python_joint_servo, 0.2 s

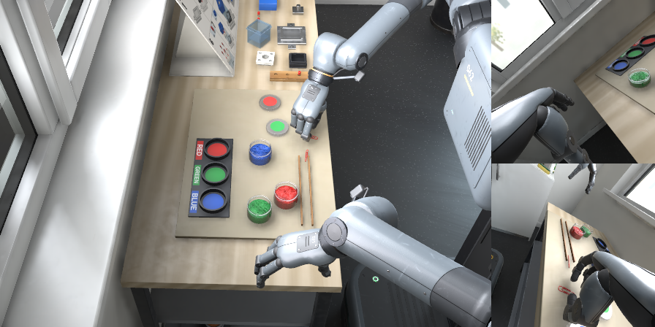R joints -20 84 -10 136 76 -38 -19, 390 -257 784, 1 1 -100, 57 82 1, 11, tips 17 27 108, 26 66 109, 6 44 75, -13 40 67. L joints 54 98 -57 129 -114 53 -127, 471 218 911, 1 0 -100, -100 9 -1, 96, tips 17 13 122, 29 -106 123, 6 -107 125, -18 -107 121. Torso joints 590. Camera 565 736 1818, -1 -65 -76, -100 1 0
right.servo_j([-0.355, 1.460, -0.171, 2.380, 1.333, -0.657, -0.326])
right.gripper.move(0.011)
right.move_thumb(0.017, 0.027, 0.108)
right.move_index(0.026, 0.066, 0.109)
right.move_middle(0.006, 0.044, 0.075)
right.move_ring(-0.013, 0.040, 0.067)
left.servo_j([0.938, 1.706, -0.987, 2.257, -1.990, 0.926, -2.208])
left.gripper.move(0.096)
left.move_thumb(0.017, 0.013, 0.122)
left.move_index(0.029, -0.106, 0.123)
left.move_middle(0.006, -0.107, 0.125)
left.move_ring(-0.018, -0.107, 0.121)
torso.move(0.590)

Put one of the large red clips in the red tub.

right.servo_j([-0.349, 1.459, -0.174, 2.378, 1.335, -0.661, -0.327])
right.move_middle(0.006, 0.044, 0.074)
right.move_ring(-0.013, 0.040, 0.066)
left.servo_j([0.938, 1.705, -0.987, 2.257, -1.991, 0.928, -2.208])
